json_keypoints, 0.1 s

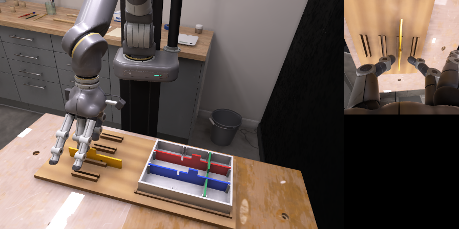R 575 -99 969, 11 -3 -99, 96 -25 11, 31, tips 0 -28 176, 30 122 160, 0 26 178, -30 124 157. Camera 1107 81 1455, -81 8 -58, 3 100 9
{"arm": {"points": [561.5, -95.7, 1088.4, 549.8, -93.1, 966.2, 599.2, -105.9, 972.1], "thumb": [0.0, -28.4, 175.9], "index": [30.3, 121.8, 159.6], "middle": [0.0, 26.3, 177.9], "ring": [-30.3, 124.4, 157.0]}}

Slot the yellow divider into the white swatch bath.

{"arm": {"points": [561.6, -95.7, 1072.3, 554.3, -94.2, 950.7, 594.9, -104.7, 955.4], "thumb": [0.0, -23.8, 176.0], "index": [30.3, 124.9, 156.5], "middle": [0.0, 21.8, 177.9], "ring": [-30.3, 124.5, 156.9]}}
